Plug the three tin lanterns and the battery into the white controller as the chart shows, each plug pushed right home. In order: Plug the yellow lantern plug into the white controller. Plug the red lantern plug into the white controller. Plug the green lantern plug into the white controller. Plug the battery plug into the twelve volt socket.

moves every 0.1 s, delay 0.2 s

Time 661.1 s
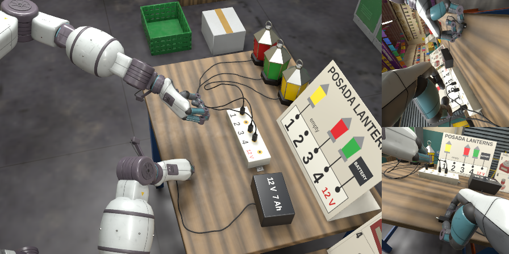C550 R490789443495593536599500514000t524542632i527572635m509554585e447779312 L516756494585541534463500593012t524464633i526419635m509446593e360708542

R503485501499499498500t501505498i501494497m500500496
R505482503497495493500m500501497
R507482504495490488500m500501498
R514479505493485483500m500502498
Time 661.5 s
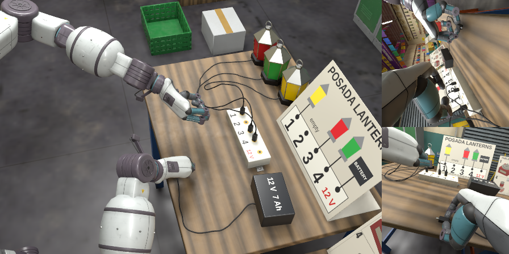C550 R492784443498594534599496517000t524542632i527571635m509554580e450777313 L516756494585540534463500593012t524464633i526419635m509446593e360708542

R520476506491483480500e529472493
R526476508491482479500e530469493
R532478510491481479500t501507497i501492496e528469493
R537480511491481478500t501508497i502491495e525469493
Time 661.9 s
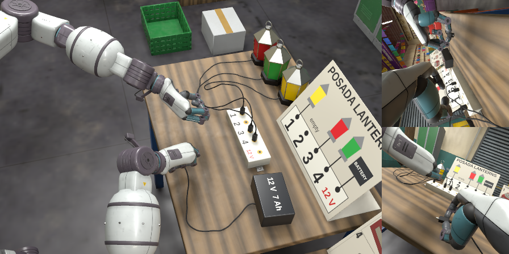C550 R500775445518595524587473541002t524542632i527571635m509556578e461766311 L516756494585540534463500593012t524464633i526419635m509446593e360708542

R540482511491481478500t501510496i502490494e523468492
R542484511491481478500t501511496i502489494e522468492
R544486511491481478500t502512495i503487493e521469492
R545488511491480478500e519469493
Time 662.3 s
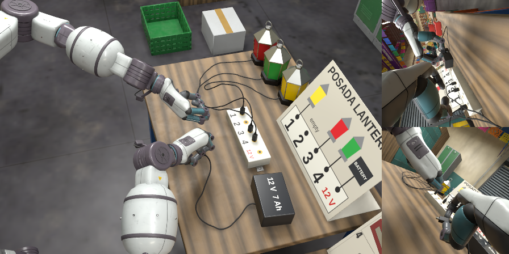C550 R518767450542589518560457568001t524542632i527571635m509556578e472752309 L516756494585540534463500593012t524464633i526419635m509446593e360708542

R545489511491480478500i502487493e518468494
R545491510492481478500e517468496
R543494510492481479500
R541496509491480479500
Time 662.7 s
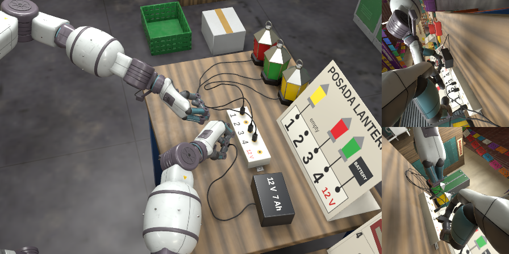C550 R538762455564574521523455586001t524542633i527571636m509556578e480738307 L516756494585541534463500593012t524464633i526419635m509446593e360708542

R538497508491480478500
R534499507491481478500
R529502506491481479500
R522503504492483482500
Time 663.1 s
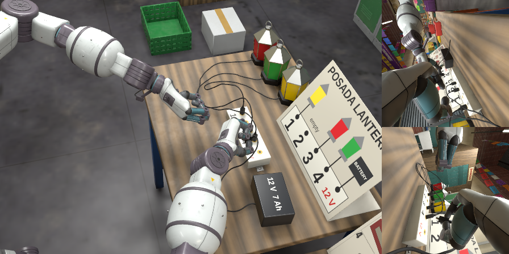C550 R555760459577555532485467593001t524542633i527571636m509556578e486725308 L516756494585541534463500593012t524464633i526419635m509446593e360708542

R515503502493485484500t502514494i503486493
R509504501494488487500
R506504500495491491500t502513495i503487494
R503503500497495495500t501511496i501488494
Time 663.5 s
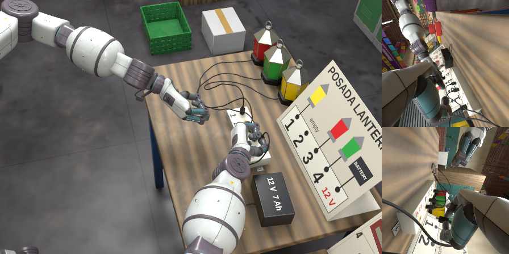C550 R563760460581539545458484589001t524542633i528571636m509556578e489715311 L516756494585541534463500593012t524464633i526419635m509446593e360708542

Rt501507497i500492496
hold
hold
R500500500t501507497
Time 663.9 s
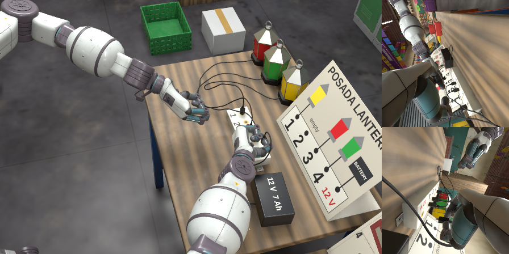C550 R563761460580536547453489588001t524542633i527571636m509556578e490714311 L516756494585541534463500593012t524464633i526419635m509446593e360708542

hold
hold
R499508500
R498516500501500501500
R498518500t501508497
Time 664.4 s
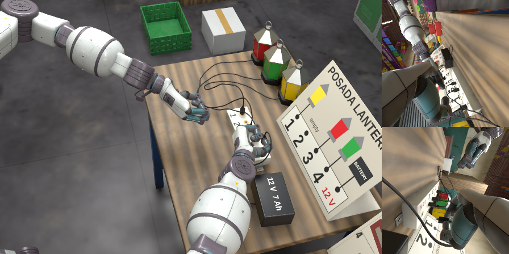C550 R563762460580537547454489588001t524542633i527571636m509556578e490714312 L516756494585540534463500593012t524464633i526419635m509446593e360708542

R499513500501500501500t501507497
R500511500501500500500
R499510500
R499508500
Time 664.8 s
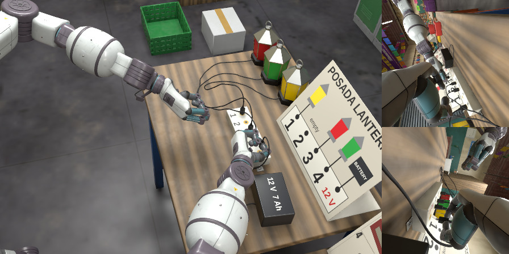C550 R563768460580537548454487588001t523542633i527571636m509556578e488721312 L516756494585541534463500593012t524464633i526419635m509446593e360708542

R500506500
R500505500
R500504500
R501505500
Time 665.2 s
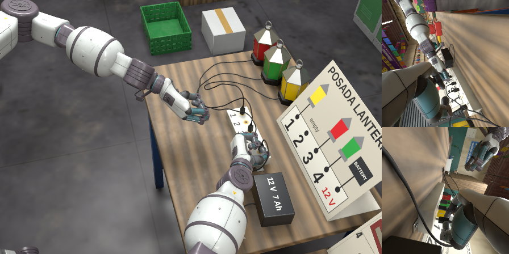C550 R563771461580537548454486587001t523542633i527571636m509556578e487724312 L516756494585541534463500593012t524464633i526419635m509446593e360708542

R501506500t502508497
Rt502509497i501490495
R501505499t503511496i502489494
Rt502512495i502488493
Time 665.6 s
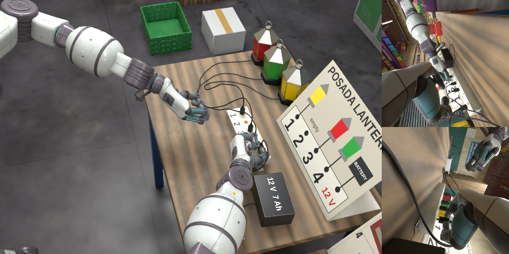C550 R562772461580537548453486587001t523542633i527571636m509556578e487725313 L516756494585540534463500593012t524464633i526419635m509446593e360708542

Rt503514494i503486492
Rt503515493i503485491
R502505500501500501500t504520490i504480487
R502508500502500501500t504522489i503478486
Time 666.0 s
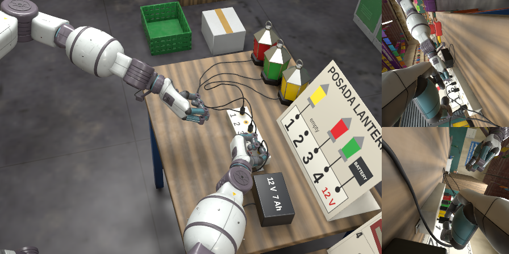C550 R562772461580537548453486587000t523543633i528571636m509556578e487725313 L516756494585540534463500593012t524464633i526419635m509446593e360708542

R502511499503500502500
R502514499503500502500i503478486
R502514500502500501500
hold
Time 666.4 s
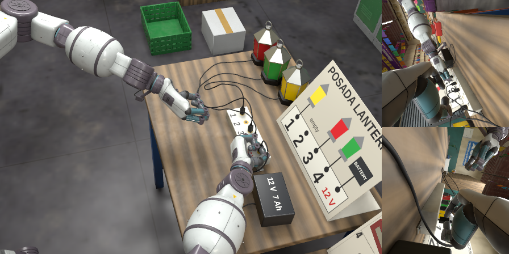C550 R563773461579537550454482587000t521543633i528571637m509556578e485728313 L516756494585540534463500593012t524464633i526419635m509446593e360708542

hold
hold
R502505500t507519490i504480487m500499501
R501503499t505509495i501491493m500499506
R501502499t504496500i499505497m500499510
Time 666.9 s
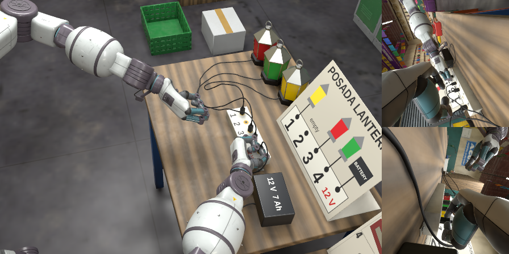C550 R562774460578537550454481587000t520543633i527571637m509556578e485730313 L516756494585540534463500593012t524464633i526419635m509446593e360708542

R500501499t504492502i499510499m500501510
R496500497t504490502i499510499m500500508
R491497494501500500500t502492501i499507501m500500503
R485492489t501497499i500502500m500499503
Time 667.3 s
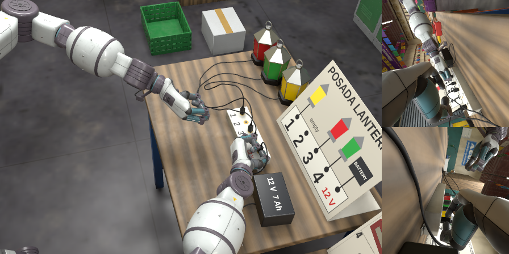C550 R562774460578537550454481587010t524537634i526580635m509555590e485730312 L516756494585541534463500593012t524464633i526419635m509446593e360708542

R479488486
R474484482i500499500
R469482481500501501500t499501500m500500501
R470481481502504506500
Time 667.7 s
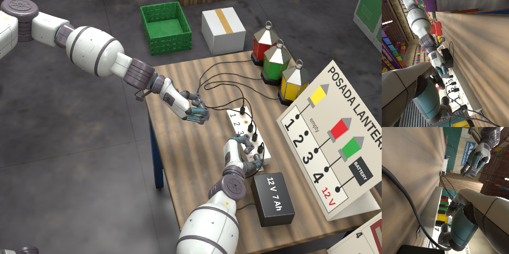C550 R553770454579537550454481587014t525534633i526582635m509554592e483729302 L516756494585541534463500593012t524464633i526419635m509446593e360708542

R471480483504508511500
R470478482505512516500
R468475481506514519500
R471475482506514519500e491506484
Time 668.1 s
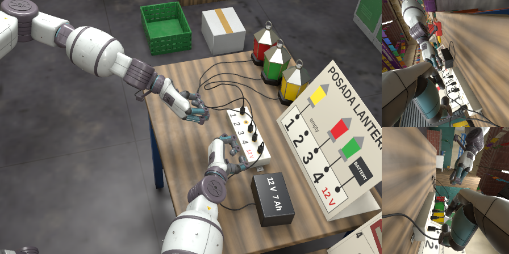C550 R540761446578546543468471590013t524535633i526581635m509554593e479730290 L516756494585541534463500593012t524464633i526419635m509446593e360708542

R476478485505514517500e493505490
R484481490505513515500e496506497
R490486494505511514500
R495489497504510513500
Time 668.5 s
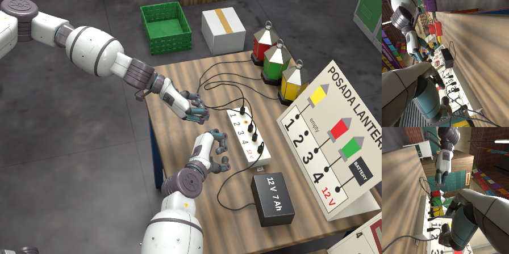C550 R529752439571562532496458591013t524535633i526581635m509554593e476733285 L516756494585540534463500593012t524464633i526419635m509446593e360707542

R497490499503509511500
R498494500502505506500
hold
hold
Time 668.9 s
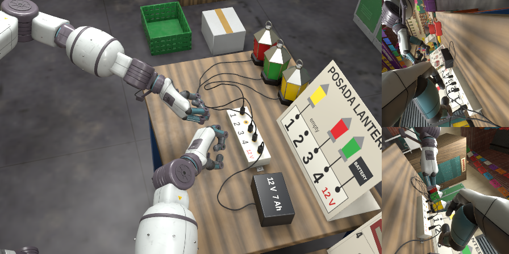C550 R527748438564571528513454588013t524535633i526581635m509554593e476734287 L516756494585541534463500593012t524464633i526419635m509446593e360708542

R501500500500500500500
hold
hold
hold
hold
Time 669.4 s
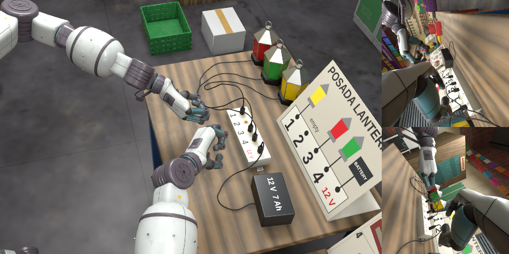C550 R527748438564571528513454588013t524535633i526581635m509554593e476734287 L516756494585541534463500593012t524464633i526419635m509446593e360708542

hold
hold
hold
hold
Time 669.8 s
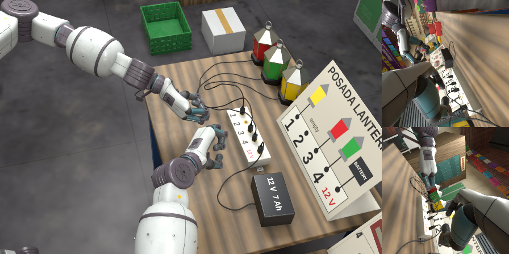C550 R527748438564571528513454588013t524535633i526581635m509554593e476734287 L516756494585541534463500593012t524464633i526419635m509446593e360708542

hold
hold
hold
hold
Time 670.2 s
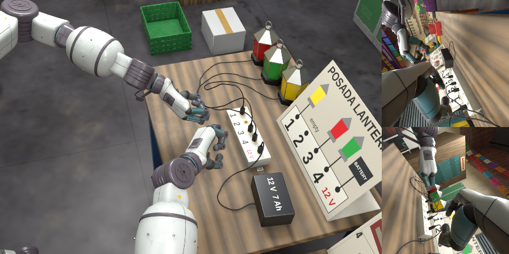C550 R527748438564571528513454588013t524535633i526581635m509554593e476734287 L516756494585541534463500593012t524464633i526419635m509446593e360708542

done
